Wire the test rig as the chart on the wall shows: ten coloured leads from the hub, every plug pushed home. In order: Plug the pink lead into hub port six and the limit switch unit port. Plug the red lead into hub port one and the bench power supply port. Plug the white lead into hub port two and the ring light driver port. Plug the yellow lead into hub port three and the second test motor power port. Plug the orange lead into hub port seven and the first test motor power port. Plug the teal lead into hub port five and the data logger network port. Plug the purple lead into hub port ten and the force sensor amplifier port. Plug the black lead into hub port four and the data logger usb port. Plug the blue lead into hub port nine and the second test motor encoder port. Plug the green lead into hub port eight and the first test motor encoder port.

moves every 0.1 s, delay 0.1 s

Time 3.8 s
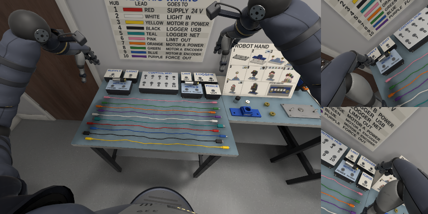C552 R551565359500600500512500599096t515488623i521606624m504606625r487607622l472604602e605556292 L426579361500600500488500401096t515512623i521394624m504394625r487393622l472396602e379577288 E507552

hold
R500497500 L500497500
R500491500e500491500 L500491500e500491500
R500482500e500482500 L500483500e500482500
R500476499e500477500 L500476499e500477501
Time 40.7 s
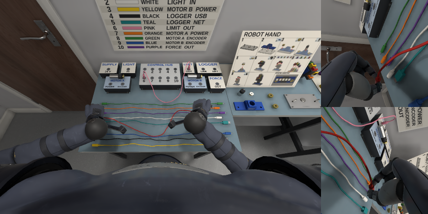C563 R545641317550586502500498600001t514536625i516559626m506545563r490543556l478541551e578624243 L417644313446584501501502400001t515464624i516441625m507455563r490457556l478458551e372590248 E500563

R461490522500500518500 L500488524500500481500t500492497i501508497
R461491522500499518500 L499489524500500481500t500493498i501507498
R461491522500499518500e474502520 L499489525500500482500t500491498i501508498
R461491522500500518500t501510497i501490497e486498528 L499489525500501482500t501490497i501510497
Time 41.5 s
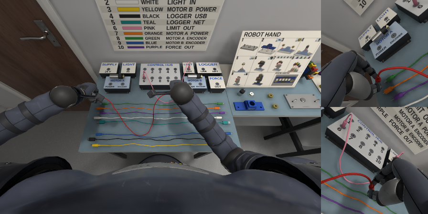C563 R509634336500600501500499600001t514536625i516559626m506545563r490543556l478541551e564622267 L418635334498600500501500400000t515464624i516441625m507455563r490457556l478458551e365575250 E500563

R462491522500500518500t503516494i503484494e505485533 L498490524500500482500t502485495i503514495
R462492522500499518500t503518494i503482494e505484532 L499491525500500482500t501487496i502513496
R461492522500499518500i503482493e502484529 L499491525500500481500t501492498i501508498
R463493522500500518500l500501500e493490520 L499491524500500482500t501494498i500506498
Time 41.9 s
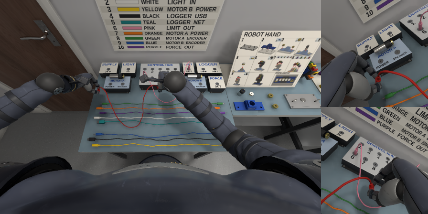C563 R491630346474597500500499600000t514537624i516559626m506545562r490543556l478541551e565615281 L419631344525597500501500400000t515463624i516441625m507455563r490457556l478458551e365574252 E500563

R464493521500500517500e484496510 L499492523500500483500
R467494518500500515500e485496508 L499493520501500485500
R472494516500500513500e492493511 L499493517501500487500m499500501r500500501
R478496513500500511500e494495509 L500495514500500489500
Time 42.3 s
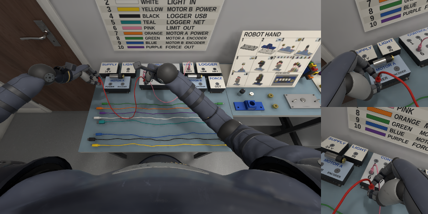C563 R474627355451587499499500600000t514536625i516558626m506545562r490543556l478542551e560613286 L419627355549587501501500400001t515464624i516441625m507455563r490457556l478458551e367577256 E500563

R482497511500500510500e491498504 L501496512500500491500
R487498507500500507500t502516495i502486495e492500501 L501497508500500494500
Rt502510497i502491497 L500499503500500497500e501500503
R499500500t501509497i501492497
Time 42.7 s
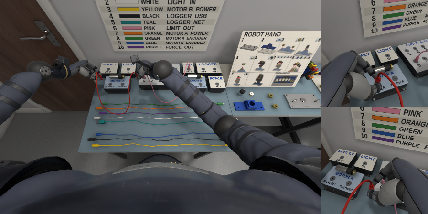C563 R468626358443582499499501600001t514536625i516558626m506545562r490543556l478542551e557612287 L419625358557582500500500400001t515464624i516441625m506455564r490457557l478458551e368579258 E500563

Rm500500501
Rt502509497r500500501
hold
hold
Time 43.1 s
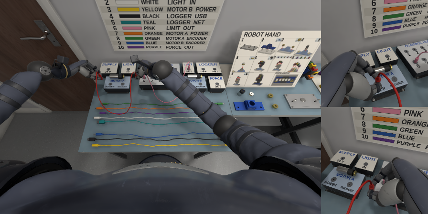C563 R467626358443582499499500600001t514536624i516559625m507545563r490543556l478542551e557612287 L419626358558582500500500400001t515464624i516441625m506455564r490457557l478458551e368579258 E500563

hold
hold
R501499502 L500499502
R502499511500502500500 L499499511500499500500
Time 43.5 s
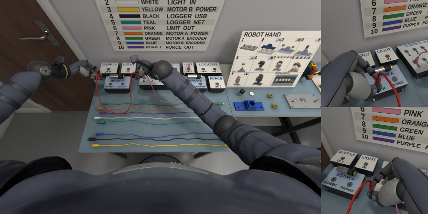C563 R468626358443582499499500600001t514536624i516559625m507545563r490543557l478542551e557612287 L419626358557582500500500400001t515464624i516441625m506455564r490457557l478458551e368579258 E500563

R503500521500503500500 L497500521500497500500
R504501531500504500500 L496501530500496500500
R506500537500504500500 L494501536500496500500
R507499542500505500500 L493500542500495500500t501493498i501508498
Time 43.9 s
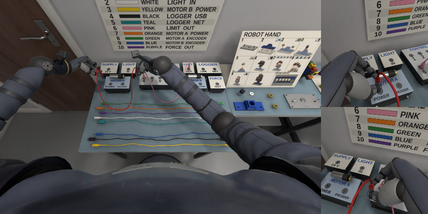C563 R469626369443582502504501600001t514536624i516559625m507545563r490543557l478542551e554608292 L418626369558582503505500400001t515464624i516441625m506455564r490457557l478458551e373584267 E500563

R507501545501506500500t502511497i502490497 L493500546500494500500t501491497i501509497r500500499
R506506545501506500500t502513496i502488496r500500499 L493506546500494501500t502489496i502511496m500500499
R506512541500506500500t502514495i502486495e490478520 L494513542500494501500t502487496i502512496
R505519531500505500500t502516495i502485495m500500499e495481517 L496520530500495501500t502486495i503514495
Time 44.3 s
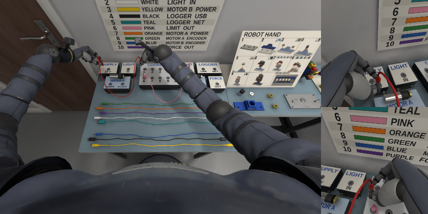C563 R471628388443582506512500599001t514536624i516559625m507545563r490543556l478542551e548600301 L415628388557582507512499401001t515464624i516441625m506455563r490457556l478458551e385587283 E500563

R504524520501504500500t502517494i503483494e497488511 L497524519501495501500t502484494i503515494
R502525508501503500500t502518494i503482494e498494506 L498525509t502485495
R501522502i503482493e500496503 L499522503
R501520500t503515495i503485495e500496503 L499519500t502487496i501513495
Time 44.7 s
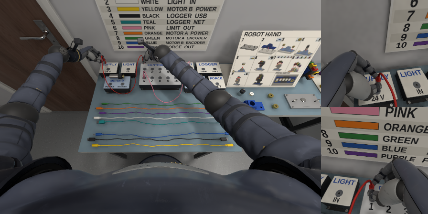C563 R473637395443582509516500599000t514537624i516559626m507545562r490543556l478542551e547596304 L413637395557582510517500401000t515464624i517442625m506455563r490457556l478458551e391590287 E500563

R501516500t503510497i502490497e499498502 L500516500t502492498i500507498
R501509500t502508497i501492497 L500509500t502494498i500505498
Rm500500501
Rl501499500 L500500499t501493498m500500501
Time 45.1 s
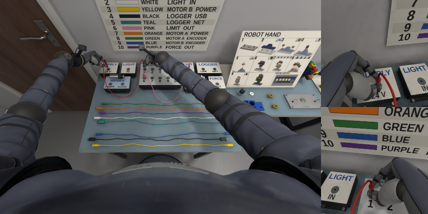C563 R473643395443582510517500599001t514536624i516559626m507545562r490543556l478542551e547595304 L413643395556582510517500402001t515464624i516441625m506455563r490457556l478458551e393591288 E500563

L500500499
hold
R500502500 L500502500
R500504500 L500504499
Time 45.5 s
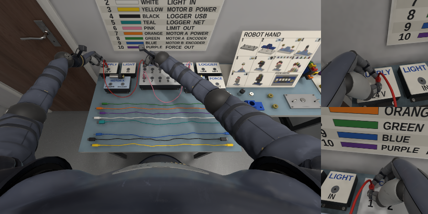C563 R473643395443582510517500599001t514536624i516559625m507545563r490543556l478541551e547596304 L413643395556582510517500402001t515464624i516441625m506455563r490457556l478458551e393591288 E500563

R500504499 L500505499
R499503499e501498502 L500504499
R499503500e502496504 L500503500
R501503501e501496503 L500503500
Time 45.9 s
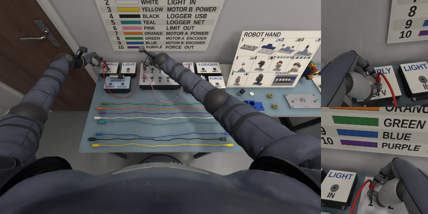C563 R473645395443582510517500599001t514536624i516559625m507545563r490543556l478541551e547595305 L413645395556582510518500402001t515464624i516441625m506455563r490457556l478458551e394592288 E500563

R501504500e500498501 L500503500
R501503500 L501503500
L501503500
R500502500 L500502500
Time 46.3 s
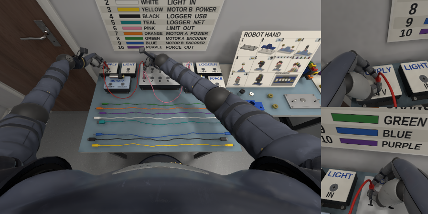C563 R473646396443582510517500599001t514536624i516559625m507545563r490543556l478541551e547594305 L413646395556582510518500402001t515464624i516441625m506455563r490457556l478458551e395592289 E500563

Lt501492498i501508498
Rt501510497i501491497 Lt501490497i501510497
Rt502512497i502489497 Lt501488496i501512496m500500499
Rt502513496i502488496 Lt501487495i502513495
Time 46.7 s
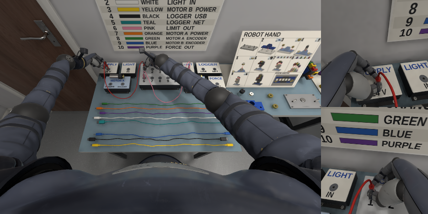C563 R473646396443582510517500599001t514536624i516559625m507545563r490543556l478541551e547594305 L413646395556582510518500402000t515464624i516441625m506455563r490457556l478458551e395592289 E500563

R500503500t502520493i503481493 L500503500t502480492i503520492m501500500
R500506500t503528488i505473487 L500506500t503473487i505527487m500500501
R500509500t504531486i506470485e499498502 L500509500t503472487i505528487
R501511500e499497503 L501510500
